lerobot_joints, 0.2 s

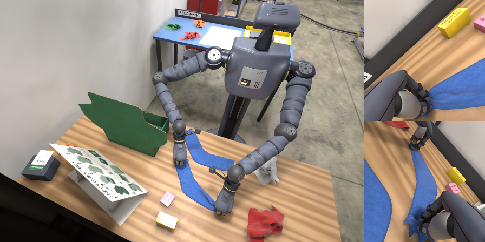R joints 48 60 -75 103 45 -40 33, 527 -256 17, 0 0 -100, 92 38 0, 0, tips 15 38 125, 21 52 126, 4 53 126, -13 47 122, -28 49 109. L joints 65 -2 -81 39 40 -47 46, 708 -20 17, 0 0 -100, -99 15 0, 0, tips 16 -37 126, 22 -51 126, 5 -51 126, -12 -47 122, -28 -49 109. Torso joints 723. Base. Camera 1003 -134 962, -62 -18 -76, -30 95 2
{"right_j1.pos": 48.4, "right_j2.pos": 59.7, "right_j3.pos": -75.1, "right_j4.pos": 102.6, "right_j5.pos": 44.9, "right_j6.pos": -40.4, "right_j7.pos": 32.8, "right_grip.pos": 0, "right_thumb_x.pos": 14.6, "right_thumb_y.pos": 38.1, "right_thumb_z.pos": 125.5, "right_index_x.pos": 20.8, "right_index_y.pos": 51.5, "right_index_z.pos": 126.0, "right_middle_x.pos": 4.1, "right_middle_y.pos": 52.5, "right_middle_z.pos": 126.0, "right_ring_x.pos": -12.5, "right_ring_y.pos": 47.2, "right_ring_z.pos": 122.1, "right_little_x.pos": -27.7, "right_little_y.pos": 48.7, "right_little_z.pos": 109.4, "left_j1.pos": 65.3, "left_j2.pos": -1.7, "left_j3.pos": -81.1, "left_j4.pos": 39.0, "left_j5.pos": 40.5, "left_j6.pos": -47.5, "left_j7.pos": 45.8, "left_grip.pos": 0, "left_thumb_x.pos": 15.8, "left_thumb_y.pos": -37.3, "left_thumb_z.pos": 125.7, "left_index_x.pos": 21.6, "left_index_y.pos": -51.4, "left_index_z.pos": 126.0, "left_middle_x.pos": 4.8, "left_middle_y.pos": -51.2, "left_middle_z.pos": 125.6, "left_ring_x.pos": -12.4, "left_ring_y.pos": -46.8, "left_ring_z.pos": 121.9, "left_little_x.pos": -27.8, "left_little_y.pos": -49.2, "left_little_z.pos": 109.5, "t1.pos": 723.5, "forward.pos": 0.0, "left.pos": 0.0, "turn_left.pos": 0.0}

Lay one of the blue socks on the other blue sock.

{"right_j1.pos": 48.5, "right_j2.pos": 59.9, "right_j3.pos": -75.1, "right_j4.pos": 103.0, "right_j5.pos": 45.1, "right_j6.pos": -40.8, "right_j7.pos": 32.8, "right_grip.pos": 0, "right_thumb_x.pos": 19.8, "right_thumb_y.pos": 78.6, "right_thumb_z.pos": 103.9, "right_index_x.pos": 19.1, "right_index_y.pos": 28.6, "right_index_z.pos": 115.0, "right_middle_x.pos": 4.9, "right_middle_y.pos": 41.4, "right_middle_z.pos": 120.1, "right_ring_x.pos": -12.5, "right_ring_y.pos": 47.6, "right_ring_z.pos": 122.0, "right_little_x.pos": -27.7, "right_little_y.pos": 48.7, "right_little_z.pos": 109.4, "left_j1.pos": 65.5, "left_j2.pos": -1.2, "left_j3.pos": -81.0, "left_j4.pos": 40.1, "left_j5.pos": 40.4, "left_j6.pos": -48.2, "left_j7.pos": 46.1, "left_grip.pos": 0, "left_thumb_x.pos": 20.4, "left_thumb_y.pos": -78.3, "left_thumb_z.pos": 104.0, "left_index_x.pos": 18.4, "left_index_y.pos": -28.3, "left_index_z.pos": 114.7, "left_middle_x.pos": 5.0, "left_middle_y.pos": -41.1, "left_middle_z.pos": 119.9, "left_ring_x.pos": -12.4, "left_ring_y.pos": -46.8, "left_ring_z.pos": 121.9, "left_little_x.pos": -27.5, "left_little_y.pos": -49.4, "left_little_z.pos": 109.4, "t1.pos": 723.2, "forward.pos": 0.0, "left.pos": 0.0, "turn_left.pos": 0.0}
